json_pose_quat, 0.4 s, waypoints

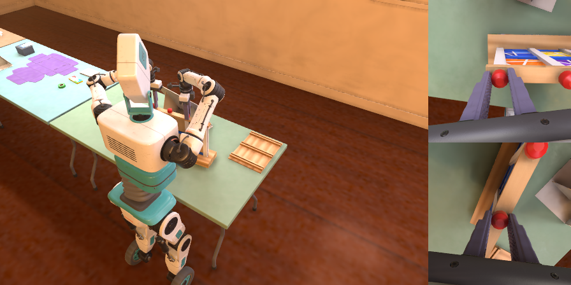R 447 65 309, 0 0 -100, 90 43 0, 28. L 411 296 311, 0 0 -100, 32 -95 0, 28. Base. Camera -609 -839 1334, 62 42 -66, 57 -82 1
{"right": {"position": [0.447, 0.065, 0.309], "rotation": [0.000, -0.535, -0.845, -0.001], "gripper": 0.028}, "left": {"position": [0.411, 0.296, 0.311], "rotation": [0.001, -0.987, -0.160, 0.001], "gripper": 0.028}, "base": [0.000, 0.000, 0.000]}

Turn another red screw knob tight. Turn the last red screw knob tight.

{"right": {"rotation": [0.001, -0.537, -0.844, -0.002], "gripper": 0.000}, "left": {"rotation": [0.000, -0.999, -0.033, 0.001], "gripper": 0.000}}
